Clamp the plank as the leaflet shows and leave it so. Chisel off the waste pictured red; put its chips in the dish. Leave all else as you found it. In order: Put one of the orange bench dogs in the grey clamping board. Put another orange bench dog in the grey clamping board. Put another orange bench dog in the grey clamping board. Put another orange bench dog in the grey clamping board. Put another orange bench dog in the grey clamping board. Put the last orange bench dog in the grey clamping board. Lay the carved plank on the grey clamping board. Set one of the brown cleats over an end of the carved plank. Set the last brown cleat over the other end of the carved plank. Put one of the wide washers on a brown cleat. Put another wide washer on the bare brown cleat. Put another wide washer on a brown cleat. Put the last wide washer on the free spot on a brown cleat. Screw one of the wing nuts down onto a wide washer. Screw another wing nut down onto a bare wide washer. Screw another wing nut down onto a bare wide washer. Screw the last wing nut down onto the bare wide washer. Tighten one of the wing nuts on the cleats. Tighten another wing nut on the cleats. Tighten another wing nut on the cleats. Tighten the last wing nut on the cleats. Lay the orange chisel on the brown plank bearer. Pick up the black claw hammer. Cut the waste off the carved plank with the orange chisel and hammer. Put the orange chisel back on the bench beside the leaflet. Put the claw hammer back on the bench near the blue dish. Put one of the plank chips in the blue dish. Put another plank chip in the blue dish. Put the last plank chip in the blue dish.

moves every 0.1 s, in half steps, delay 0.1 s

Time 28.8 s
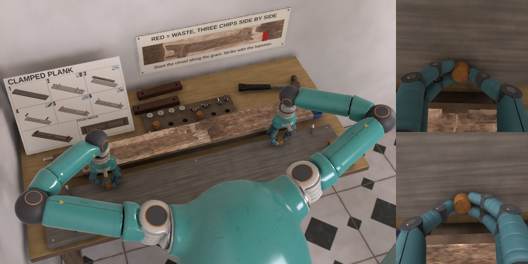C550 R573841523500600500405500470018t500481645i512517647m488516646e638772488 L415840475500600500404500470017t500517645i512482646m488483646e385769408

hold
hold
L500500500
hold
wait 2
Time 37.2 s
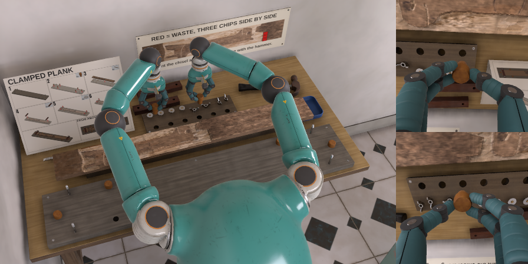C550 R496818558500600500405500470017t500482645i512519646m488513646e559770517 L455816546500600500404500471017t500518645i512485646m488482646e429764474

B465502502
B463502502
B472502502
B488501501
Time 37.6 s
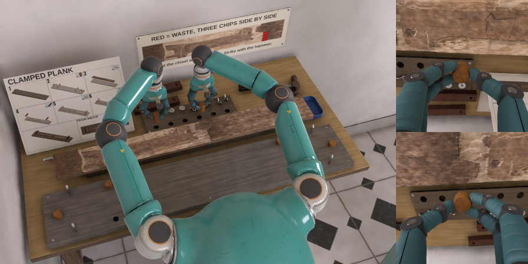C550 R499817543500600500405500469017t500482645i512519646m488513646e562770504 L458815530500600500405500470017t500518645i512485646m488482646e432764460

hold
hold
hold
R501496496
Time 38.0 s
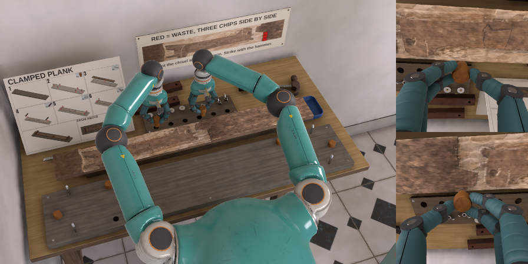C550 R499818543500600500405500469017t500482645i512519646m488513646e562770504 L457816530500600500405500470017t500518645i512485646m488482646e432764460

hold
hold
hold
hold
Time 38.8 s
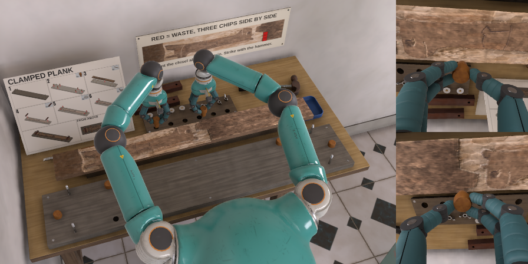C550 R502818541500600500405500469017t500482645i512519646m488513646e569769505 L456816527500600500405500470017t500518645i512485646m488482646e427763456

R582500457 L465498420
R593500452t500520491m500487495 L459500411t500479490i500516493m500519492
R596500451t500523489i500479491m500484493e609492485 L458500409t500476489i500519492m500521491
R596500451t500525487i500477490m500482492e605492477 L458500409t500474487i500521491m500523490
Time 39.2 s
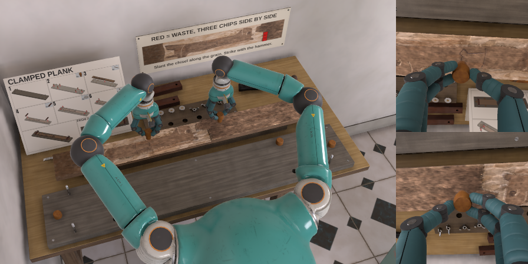C550 R520818531500600501405500469017t500482645i512519646m488513646e592769504 L448816509500600501405500470017t500518645i512485646m488482646e410760441

R594500450t500526486i500476489e600494471 L458498409t500472486i500522490m500524490
R596502451m500482492e600498464 L456500408
R593500452t500526487i500475489e594498458 L460498410
R594500450e593498449 L460500410
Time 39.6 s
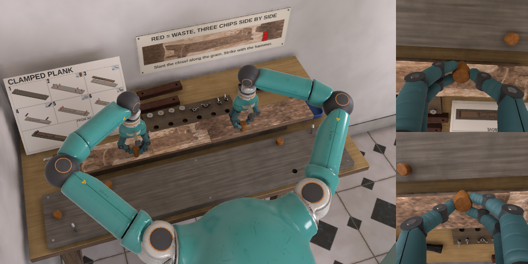C550 R541818521500600501405500469016t500483644i512519646m488512645e614768496 L439816489500600501405500470017t500518645i512486646m488483646e398760423

R593498452 L460500410
R596500451 L458500409
R596500451 L458500409
R594504450 L461506408
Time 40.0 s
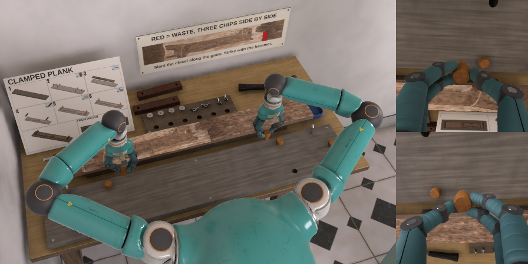C550 R562818510500600501405500469016t500483644i512519646m488512645e634768481 L430816470500600501405500470017t500518645i512486646m488483646e391763402

R586512447 L466516412
R570534446t500520491i500479491m500486494 L481536422
R550552447t500517493i500481492m500489496 L494552433
R530554460 L504550455
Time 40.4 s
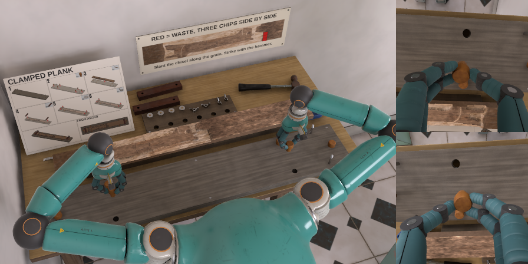C550 R579823499500600501405501469016t500482644i512519646m488512645e647768464 L424822452500600501405500470017t500518645i512486646m488483646e389768384

R514542473 L505536475
R503522488 L503520488
hold
R500500500
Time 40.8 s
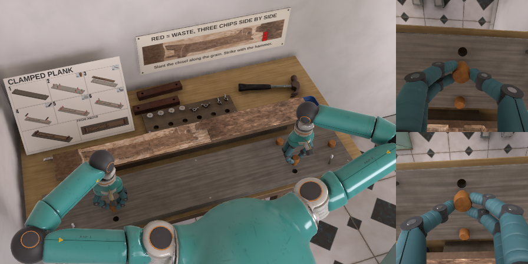C550 R582830494500600501405501469017t500482645i512519646m488512646e648769460 L425829446500600500405500470017t500518645i512486646m488483646e389769380

hold
R500502500
R501504498 L501504498
R501508496 L502506494
R502510494 L501508491
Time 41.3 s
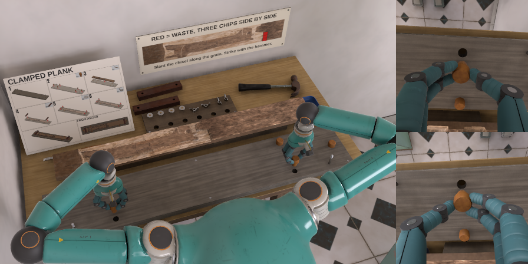C550 R582831493500600500405501469017t500482645i512519646m488512646e649769460 L425829446500600500405500470017t500518645i512486646m488483646e389769380

R504510493 L504508491
R504508493 L504506491
R502508494 L503506492
R502510494 L501508491
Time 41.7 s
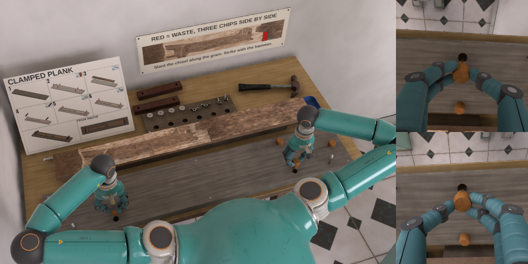C550 R582833492501600500405501469017t500482645i512519646m488512646e649769459 L426831444500600500405500470017t500518645i512486646m488483646e390770378

R502510494 L501508491
R502510497 L502508494
R502510497 L502508494
R501510498 L501510496
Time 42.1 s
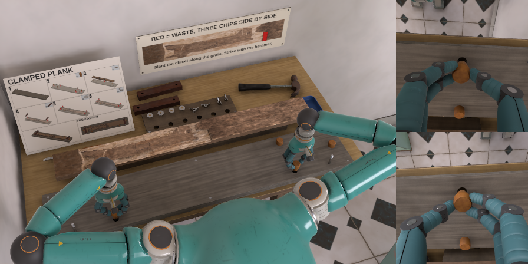C550 R583835491500600500405501469017t500482645i512519646m488512646e649769458 L426833442500600500405500470017t500518645i512486646m488483646e390770377

R501510498 L501510498
R500512500 L500512500
R500512500 L500512500
R500512500 L500510500
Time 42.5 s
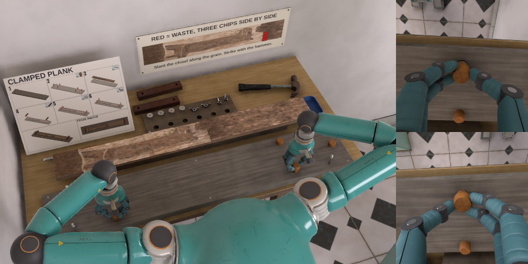C550 R583837491500600500405500470017t500482645i512519646m488512646e649769458 L426835442500600500405500470017t500518645i512486646m488483646e390770377

R500512500 L500510500
R500512500 L500512500
R500510500 L500512500
R500510500 L500510500
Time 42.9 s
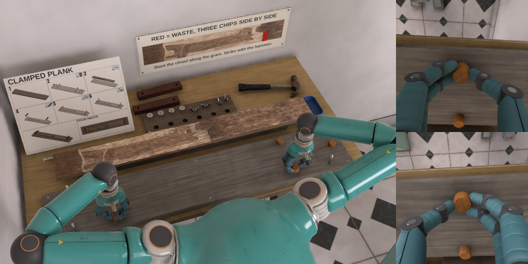C550 R583840491500600500405500470017t500482645i512519646m488512646e649769459 L426838442500600500405500470017t500518645i512486646m488483646e390770377

R500512500 L500510500
R500512500 L502512501
R500510500 L502512501
R500506500
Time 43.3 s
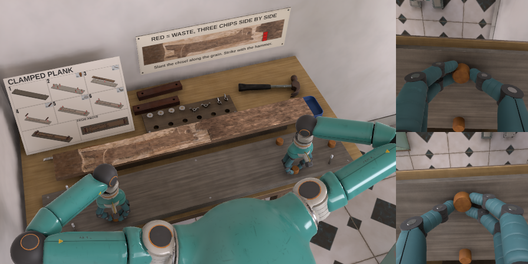C550 R583842491500600500405500470017t500482645i512518646m488512646e649769459 L426840442500600500405500470017t500518645i512486646m488483646e389770378

R502506501t500521491i500479491m500488495
Rt500524489i500477490m500486494
Rt500526487i500475489m500484493
R500500500
Ri500475488
hold
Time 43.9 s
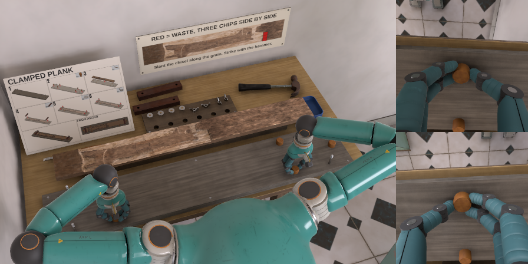C550 R583842491500600500405500470016t500482645i512518645m488512645e649769459 L426840442500600500405500470017t500518645i512486646m488483646e389770378

hold
Rt500523489i500478490m500486494 Lt500476489i500518493m500521491
Rt500510497i500491497m500494498 Lt500490496i500508497m500509497
Rt500499500i500501500m500501500 Lt500501500i500499500m500499500
Rt500498500i500502500m500502500 Lt500502500i500498500m500498500
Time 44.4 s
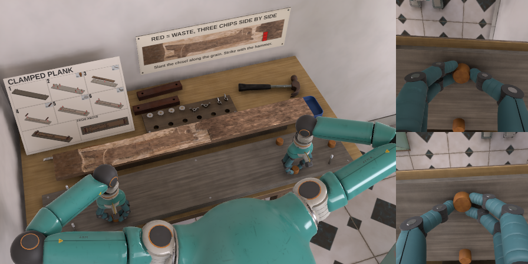C550 R583842491500600500405500470018t500481645i512519646m488512646e649769459 L426840442500600500405500470019t500520645i512485646m488482646e389770378

Rt500497500i500503500m500503500 Lt500502500i500497500m500497500
Rt500497500i500503500m500504500 Lt500503500i500496500m500496500
Rt500493500i500506500m500512500 Lt500506500i500490500m500494500
Rt500495500m500512500 Lt500507500
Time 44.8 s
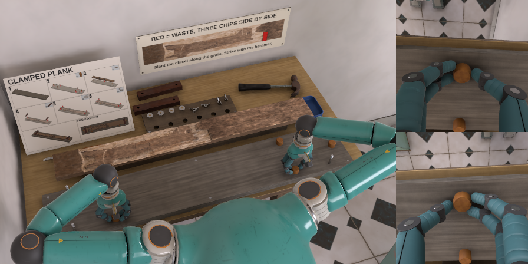C550 R583842491500600500405500470027t500476645i512523646m488518646e649769459 L426840442500600500405500470028t500524645i512480646m488478646e389770378

Ri500503501m500508501 Lt500504500m500496500
Lt500501500
Rt500498501i500502501m500503501 Lt500501500i500497500m500497500
R502482501t500498500i500502500 L500480500
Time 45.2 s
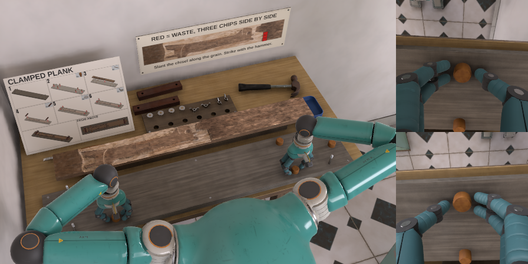C550 R583842491500600500405500469036t500473645i512526647m488526647e649769459 L426840442500600500405500470037t500528645i512474647m488474646e389770378

R502458501t500497500i500503500m500503500 L500454500t500502500i500497500m500497500
R500428500t500490500i500510500m500510500 L497428501t500510500i500489500m500489500
R499406502t500482500i500518500m500518500 L496410502500502500500t500518500i500482500m500481500
R502406518499488502500t500476500i500524500m500524500 L480412518500516500500t500525500i500475500m500475500
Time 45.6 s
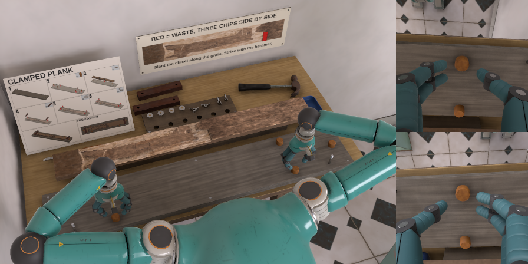C550 R583827491500600501405501470055t500463646i512535647m488535647e650768457 L426826442500600500404500470056t500537645i512464647m488464647e390769376

R508424542497470501500t500474500i500527500m500527500 L460432541498534499500t500526500i500473500m500473500
R514452572498452499500t500472500i500528500m500528500 L440460561498552499500t500527500i500477500m500473500
R519480597500438500500t500483501i500517500m500517500 L429484573499564502500t500517500i500480499
R522494607500432500500t500491500i500511499m500512499 L425494575499568502500t500509500m500489499
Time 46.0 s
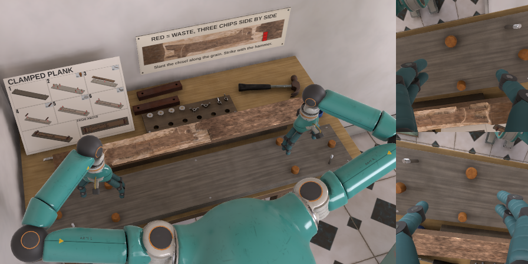C550 R585816506499600500420499440119t500431646i512568647m488568648e647768463 L414816454501600500400501505119t500569646i512434647m488432647e389768384

R522496607501430498500t500494499 L422494575500570500500t500506499
R522498607501430498500 L421496577500570500500
R523496608501428498500t500498499 L421496577502570501500t500502500e503494563
R523496608501428498500i500501500e460504552 L421496577502570501500e507490568
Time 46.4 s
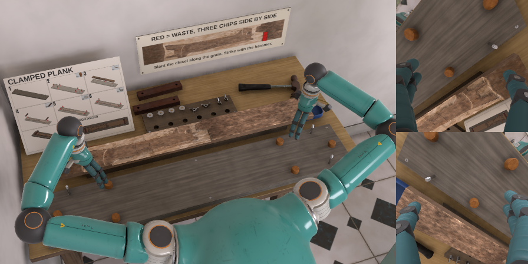C550 R590815529500600499461499408126t500426645i512571647m488572647e640770475 L398814470501600499416501554126t500574645i512428646m488428647e389767397

R522498607503430499500 L421494577502570501500
R520496606503432499500 L422496575501568503500t500499500
R521496601501434498500 L426496573501564503500
R518498584503444499500 L440496561502554501500
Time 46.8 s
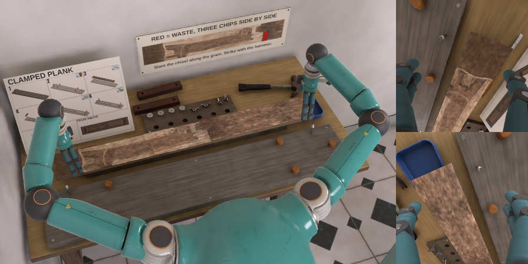C550 R595814551499600499511499401126t500427645i512572647m488572647e629772487 L381813486501600499452501588126t500573646i512428646m488428647e392767414

R512498561503460499500 L456498543502540501500
R506496533503476499500 L475498522501522503500
R501498513 L492500509501508503500
L499500502
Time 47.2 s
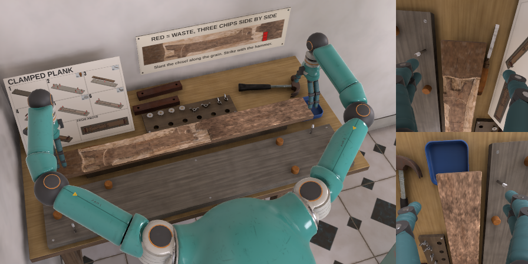C550 R596814560499600499530500405126t500427645i512572647m488572647e622773492 L375813492500600500470500595126t500573645i512428646m488428647e395768422

hold
hold
R491512496 L512510503
R477528494 L524526507
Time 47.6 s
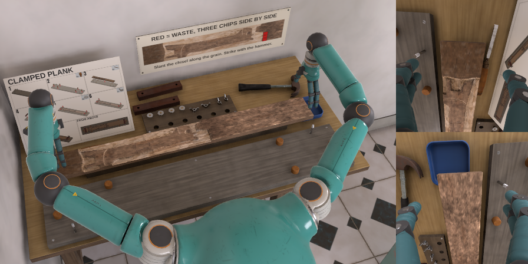C550 R595815560500600500530500405126t500427645i512572647m488572647e623773492 L376813493500600500470500595126t500573645i512428646m488428646e395768421

R461542493 L537542513
R451554491 L548552518
R453556490501500498500e498510503 L546556514
R467552492 L534552511e499510502
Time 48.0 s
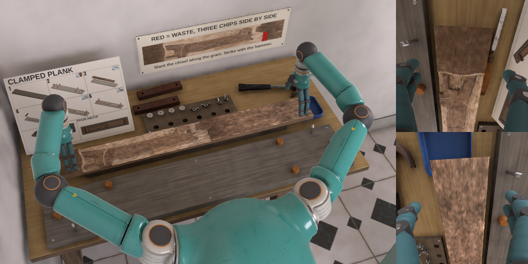C550 R586826558500600500530500405126t500427645i512572647m488572647e623776493 L385824496499600500470500595126t500573645i512428646m488428646e394771422

R480542494 L520544506e500504500
R488540497 L514538505
R494538498 L507538500
R497534501 L503532499
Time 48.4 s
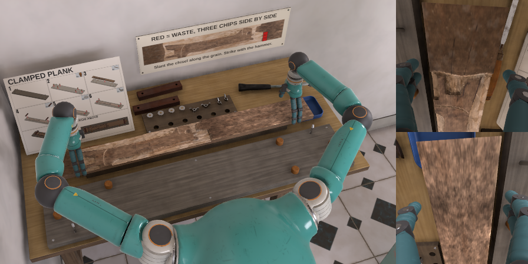C550 R583834557500600500530500405126t500427645i512572647m488572647e623778493 L388833497500600500470500595126t500573645i512428646m488428646e394773422

R499520502 L500520500
R500508500
hold
Rt500503500i500498500m500498500 L500500500t500497500i500503500m500503500
Rt500505500i500495500m500495500 Lt500495500i500506500m500505500
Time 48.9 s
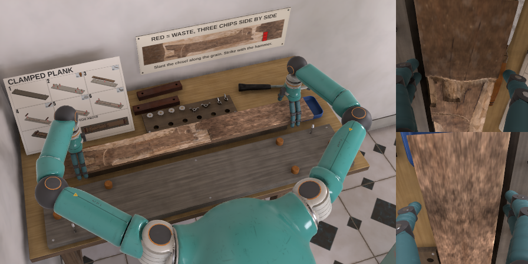C550 R583837557500600500530500405126t500428645i512572647m488572647e623779493 L388835497500600500470500595126t500572646i512429646m488429647e394774422

Rt500505500 Lt500495500m500505500
Rt500504500i500496500m500496500 Lt500496500i500505500m500505500
Rt500503500i500496500m500496500 Lt500497500i500505500m500505500
Ri500496500m500496500 Lt500497500i500505500m500505500
Rt500502500i500496500m500496500 Li500505500m500505500
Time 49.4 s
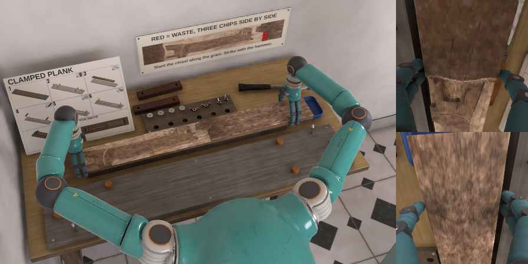C550 R583837557500600500530500405114t500434646i512565647m488565647e623779493 L388835497500600500470500595112t500566646i512437647m488437647e394774422

Rt500503500i500496500m500496500 Lt500497500i500505500m500505500
Rt500503500i500496500m500496500 Lt500497500i500505500m500505500
Rt500503500i500496500m500496500 Lt500496500i500499500m500499500
Rt500503500i500501500m500501500 Lt500496500i500499500
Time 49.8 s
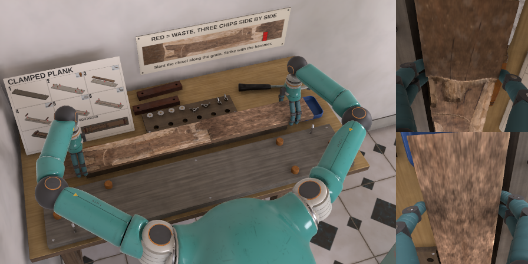C550 R583837557500600500530500405106t500438646i512561647m488561647e623779493 L388836497500600500470500595105t500563646i512441646m488441647e394774422

Rt500501500i500501500m500501500 Lt500491501i500509501m500508501
Rt500509502i500492501m500492501 Lt500479501i500521501m500521501
Rt500522502i500481502m500481502 Lt500467500i500531500m500531500
Rt500535499i500471500m500472500 Lt500466499
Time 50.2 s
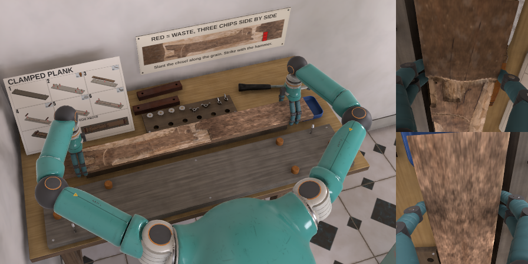C550 R583837557500600500530500405103t500440646i512560647m488560647e623779493 L388836497500600500470500595101t500561646i512442646m488442647e394774422

Rm500473501 Lt500464498i500529499m500529499
Rt500535498i500472500m500472500 Lt500463498
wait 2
R500476500 L500476500
R501452496 L499452497
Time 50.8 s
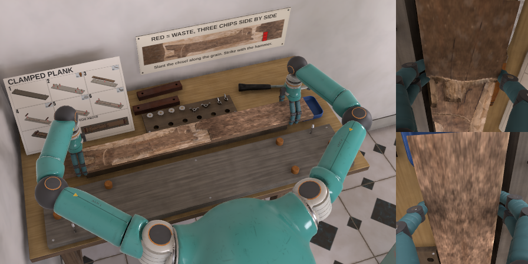C550 R583837557500600500530500405101t500441646i512558647m488559647e623779493 L388835497500600500470500595100t500561646i512443647m488443647e394774422

R505436486 L505436486
R510436468 L511436466
R517452444 L518454445
R523476424 L524476425
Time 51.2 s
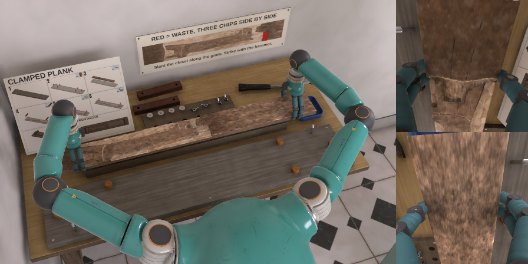C550 R584825552500600500530500405101t500441646i512558647m488558647e628775489 L390823492500600500470500595100t500561646i512443647m488443647e392769415

R527490414 L527490414
R526494411 L528494413
R525496413 L528496413
R525498413 L528496413
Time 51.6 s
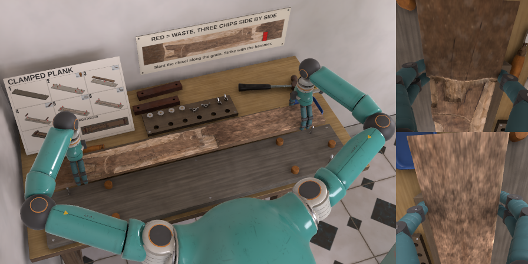C550 R590824534500600501530501405101t500441646i512558647m488559647e640772475 L395822474499600500470500595100t500561646i512443647m488443647e389769397

R527502414 L528500415
R525508420499500502500 L527508421
R518522437 L520522439
R511534459 L513536460
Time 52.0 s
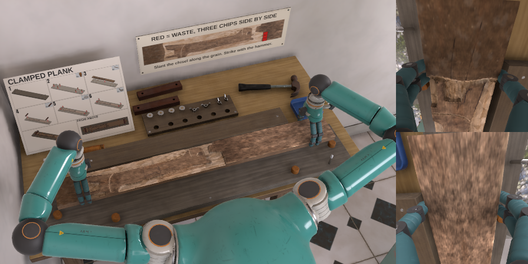C550 R596826516500600501530501405101t500441646i512558647m488559647e648768461 L401824456499600500470500595100t500561646i512443647m488443647e389769381

R505540482 L508542481
R502538494 L504538493
R499524497 L503522499
hold
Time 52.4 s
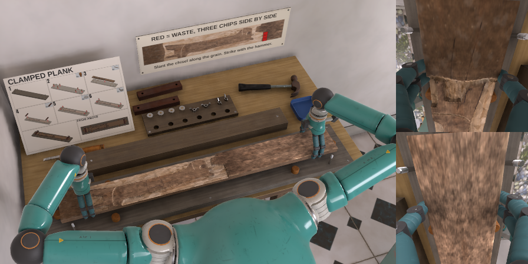C550 R597834512500600500530500405101t500441646i512558647m488559647e649768458 L402833452499600500470500595100t500561646i512443647m488443647e390770378

hold
hold
R498498503 L501498503
R497500505 L499502504501500498500
R497504505 L499506504
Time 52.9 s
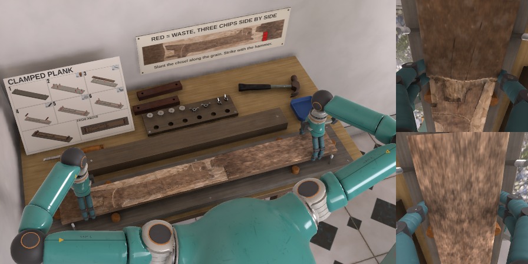C550 R597835512500600500530500405101t500441646i512558647m488559647e649768459 L402833452499600500470500595100t500561646i512443647m488443647e390770378

R498506503 L501508503
R499506502 L501508503
R499506502 L501506503
R499506502 L501506503
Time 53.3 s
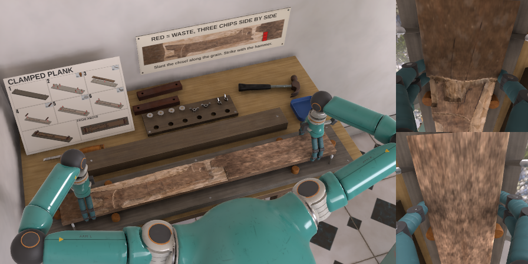C550 R597837512500600500530500405101t500441646i512558647m488559647e649769459 L402836452500600500470500595100t500561646i512443647m488443647e389770379

R499506502 L502506501
R497506501 L502506501
R497506501 L502506501
R499504502 L502506501
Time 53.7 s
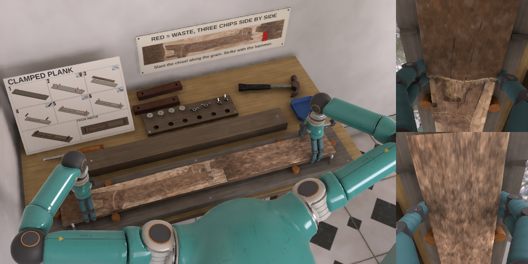C550 R597839512500600500530500405101t500441646i512558647m488559647e649769460 L402838452500600500470500595100t500561646i512443647m488443647e389770379

R499504502 L502506501
R499506502 L502506501
R498506499 L501508503
R498504499 L501506503
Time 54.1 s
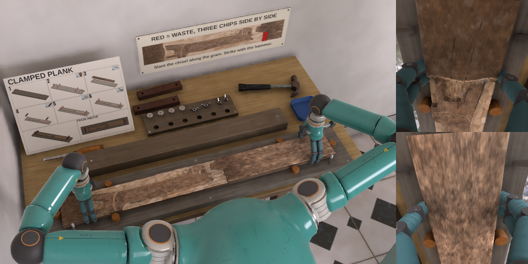C550 R597841513500600500530500405101t500441646i512558647m488559647e649769460 L402840452500600500470500595100t500561646i512443647m488443647e389770379

R500496500 L500496500
hold
hold
hold
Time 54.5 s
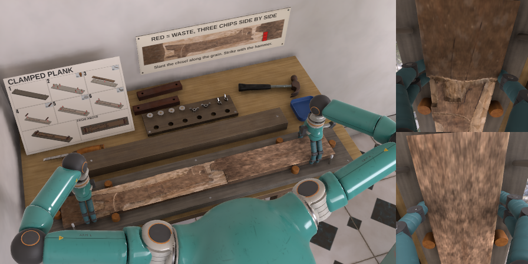C550 R597841513500600500530500405101t500441646i512558647m488559647e649769460 L402840453500600500470500595100t500561646i512443647m488443647e389770379

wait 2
R500500500t500529499i500476500m500476500 L502500501t500468500i500524500m500524500
R498500499t500512501i500490501m500490501 Lt500487501i500510501m500510501
Rt500499500i500501500m500501500 Lt500501500i500499500m500499500
Rt500499500i500502500m500502500 Lt500502500i500498500m500498500
Rt500498500i500503500m500503500 L500500500t500503500i500497500m500497500
R500500500t500497500i500504500m500504500 Lt500503500i500497500m500497500
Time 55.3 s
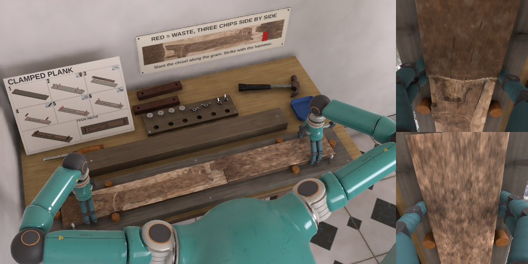C550 R596841513500600500530500405106t500438646i512561647m488561647e649769460 L402840453500600500470500595106t500564645i512440646m488440647e389770380

Rt500492500i500509500m500509500 Lt500509500i500491500m500490500
Rt500492500i500506500m500506500 Lt500507500m500492500
Ri500504500 Lt500504500
Rt500498500
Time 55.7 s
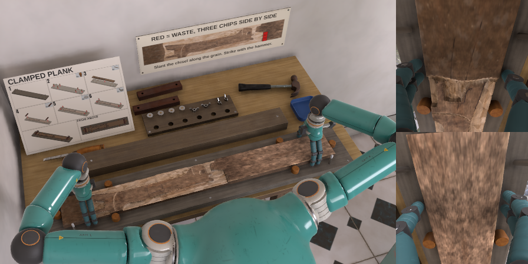C550 R597841513500600500530500405122t500430646i512569647m488569647e649769460 L402840453500600500470500595123t500571645i512431646m488431647e389770380

Lt500499500
Rt500501500
R500498500m500501500 L500498500t500499500
R500486500 L500486500
R500468500 L500468500
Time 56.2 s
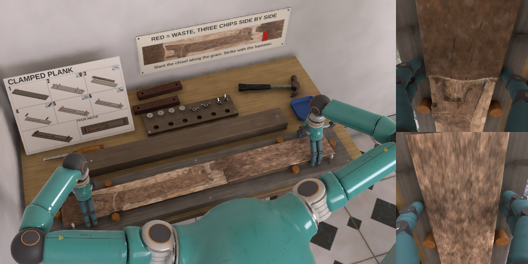C550 R597840513500600500530500405122t500430646i512569647m488569647e649769460 L402839453500600500470500595122t500570645i512431646m488431647e389770379

R500446500 L500448500
R498428499 L499432502
R498424499 L499428502
R500428500 L499432502
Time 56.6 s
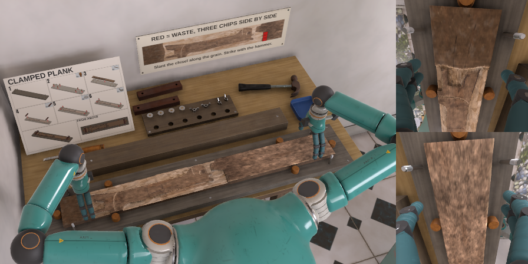C550 R596826512500600500530500405122t500430646i512569647m488570647e649768459 L402826453500600500470500595122t500570645i512431646m488431647e390769378

R500442500 L502444501
R500458500 L500460500
R500478500 L500478500
R500492500
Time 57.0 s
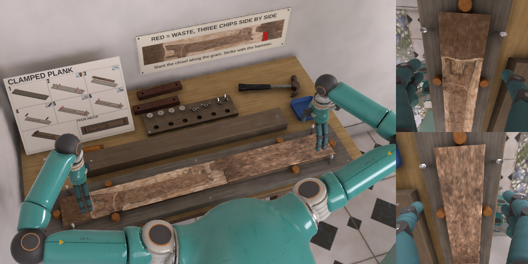C550 R597816512500600500530500405122t500430646i512569647m488570647e649767459 L402816453500600500470500595122t500570645i512431646m488431647e390768379

hold
hold
B502499500
B511497500
B526494499
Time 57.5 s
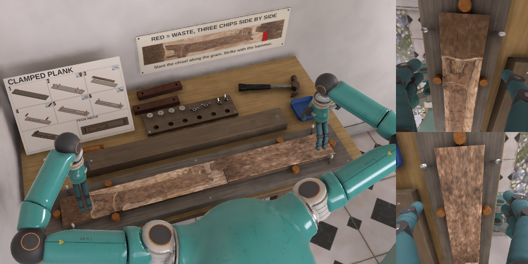C550 R597816513500600500530500405122t500430646i512569647m488570647e649767461 L402816453500600500470500595122t500570645i512431646m488431647e390768381

B540490499
B550487499
B555486499
B554486499
